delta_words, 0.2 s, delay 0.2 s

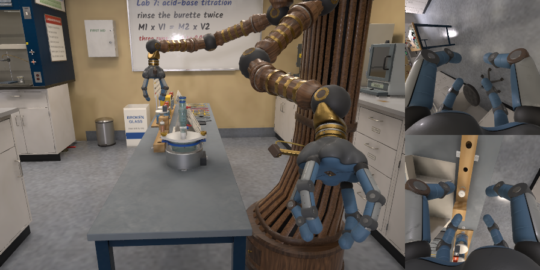R -279 254 1637, -2 99 -10, -85 4 53, 94, tips 0 -62 179, 50 0 179, 0 51 179, -49 0 179. L 221 304 431, -22 67 -71, -62 46 64, 70, tips 0 45 179, 45 0 179, 0 -45 179, -45 0 179. Base. Camera 522, 0 28 96, 100 1 0

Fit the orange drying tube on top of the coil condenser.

R right 19 down 82 away 30 tipaway 5 cw 5 close 37t500521500i482500500m500482500r516500500 L right 0 open 1t500500500i501500500m500500500r500500500 B500500500
